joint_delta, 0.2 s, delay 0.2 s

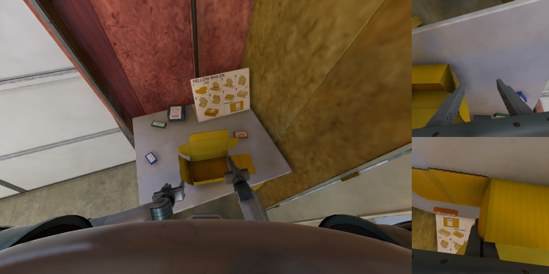R joints -19 2 -12 94 -12 -10 11, 503 -137 54, 89 16 -42, -18 98 0, 2. L joints 2 38 -71 123 -22 -80 91, 345 163 87, 59 2 -81, -20 97 -12, 76. Torso joints 942. Base. Head 0 57. Camera 119 2 893, 54 0 -84, 0 -100 0

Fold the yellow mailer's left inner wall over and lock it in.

R502502499486500515500498 L617418554526756323389501 T499 B500500500
